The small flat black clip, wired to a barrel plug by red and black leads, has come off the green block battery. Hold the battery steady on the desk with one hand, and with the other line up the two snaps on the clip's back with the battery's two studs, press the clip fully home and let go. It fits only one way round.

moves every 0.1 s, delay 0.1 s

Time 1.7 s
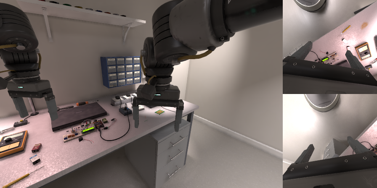C519 R511551327500600500401500515110e550476264 L411549339500600500401500515110e392484279

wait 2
L498499500501500499500
L494497500502501498500
L490495500503502497500
L486494500504503497500
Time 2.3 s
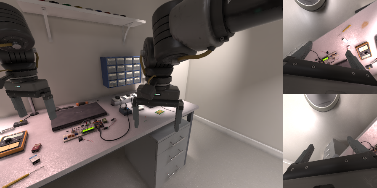C519 R511551327500600500401500515110e550476264 L410549339501600501401501516110e391484278

L483493501506504496500
L479492501507505495500e480504480
L474491500509506493500e477506476
L471491499510507493500
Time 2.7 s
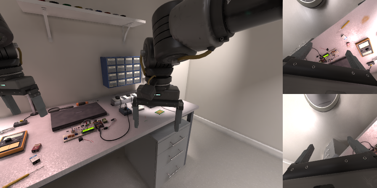C519 R511551327500600500401500515110e550476264 L402546340508599509403506522110e385486272

L469492499512507492500
L467493500513508492500e468518472
L466495500515510492500e467522471
L465498500516511492500e466527471
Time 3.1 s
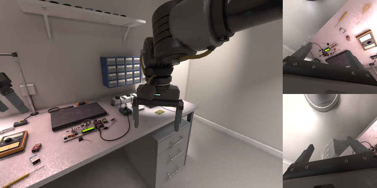C519 R511551327500600500401500515110e550476264 L389543340521595524407512534110e373491262

L466501501518512492500e465533472
L466504503520512492500e465538475
L469507506521514493500e466544478
L473510509522514494500e468549483
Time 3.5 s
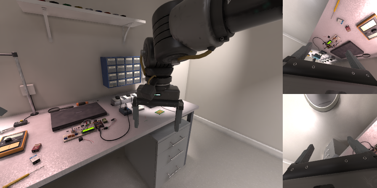C519 R511551327500600500401500515110e550476264 L376543340537583542415511552110e359503251

L478513513524515494500e471553488
L485515517526515495500e474557494
L492516522527516496500
L500515528528516498500
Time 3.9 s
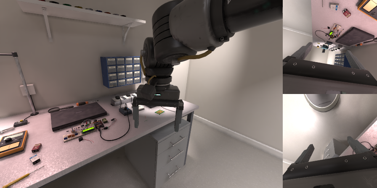C519 R511551327500600500401500515110e550476265 L368549346553563557429496570110e348524246

L508513534529516500500
R501500500 L518512539530516501500
L526512542531517503500e499551536
L532515545531516507500e505548542
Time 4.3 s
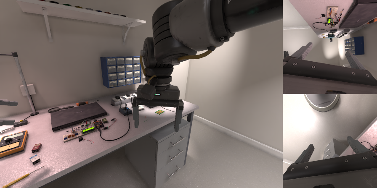C519 R511551327500600500401500515110e550476264 L372554359567538563446467577110e343545253

L538520548531516511500e509540548
L544524548530516515500e515528549
L546527544528517519500e518516551
L546532539526516521500e520510546
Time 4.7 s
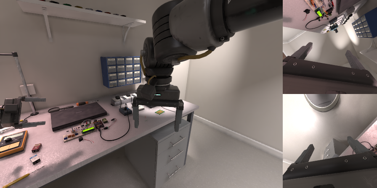C519 R511551326500600500401500515110e550476264 L385561375576525560468434568110e346561271

L545532535525515523500e520505544
L544530531525515524500e521500540
L542526528525516526500e524493538
L542522526525517526500e525488538
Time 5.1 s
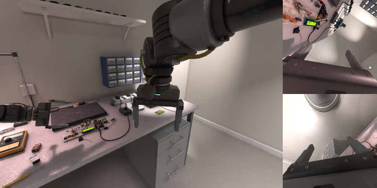C519 R511551327500600500401500515110e550476264 L406574391581530551510408539110e355564289

L540517524525517527500
L536513521525518527500
L531508519525518527500
L526504518524517526500
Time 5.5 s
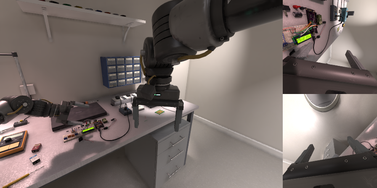C519 R511551327500600500401500515110e550476264 L419581399580541544544410505110e365558303

L522501517523517526500
L517498515522516526500
L513494514521516525500e522471514
L508492513519515523500e519472510
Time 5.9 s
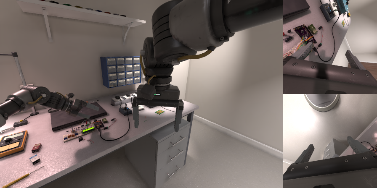C519 R511551326500600500401500515110e550476264 L429581407571556542570440462110e375549313

L505489512518514522500
L502489511516512520500
L500488510514511519500
L499488509512510517500
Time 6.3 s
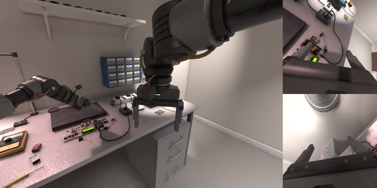C519 R511551327500600500401500515110e550476264 L430577412561566544573473437110e383538316

L498487507510509515500
L498489506509507512500
L498491505507505510500
L498493503505504507500
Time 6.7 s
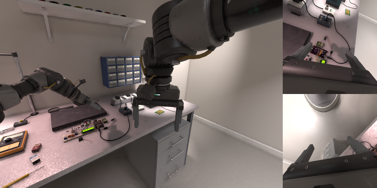C519 R511551327500600500401500515110e550476264 L430573414554570546569495427110e389531318

L498495502503502505500
L499497501
hold
hold
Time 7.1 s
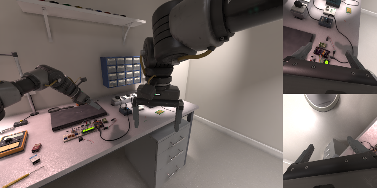C519 R511551327500600500401500515110e550476264 L429571415550572548566503425110e390529318

R494509509506504505460 L501505502500501500460
R487519519512508511460 L501510505500501500460
R479533533520513518460 L502517509500501500460
R473541543525517524460 L502521512501500500466
